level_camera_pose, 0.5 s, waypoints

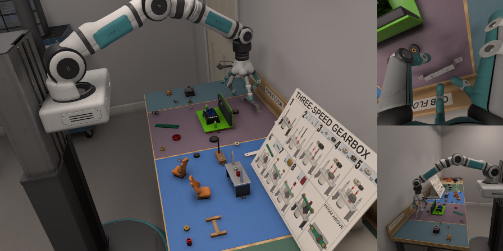R 176 636 1314, 0 100 0, 89 1 45, 55, tips 0 -44 145, 113 -37 129, 19 25 134, -19 26 134, -111 -36 131. Base. Camera 709, -6 52 85, 99 11 0
R544659578500600500589501545055t500500500i500500500m500500500r500500500l500500500 B500500500

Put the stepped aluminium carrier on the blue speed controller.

R552666580500600500594500535034t500516489i499500501m495494498r505493498l497499497
